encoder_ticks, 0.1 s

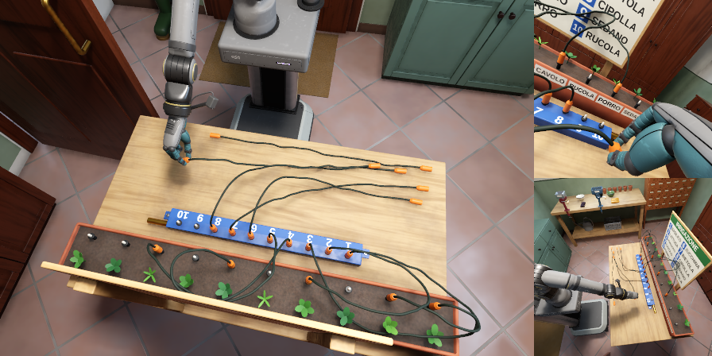R joints 25 27 16 106 -21 1 30, 592 -60 150, 20 19 -96, 94 -32 14, 2, tips 11 29 105, 14 49 106, 6 38 52. Torso joints 577. Base. Camera 930 255 892, -40 -12 -91, -21 98 -4
2330,2356,2236,3258,1812,2062,2390,2,11,29,105,14,49,106,6,38,52,577,0,0,2048

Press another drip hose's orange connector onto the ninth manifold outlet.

2432,2463,2368,3162,1842,2051,2408,0,17,52,95,18,25,96,6,38,52,577,0,0,2048
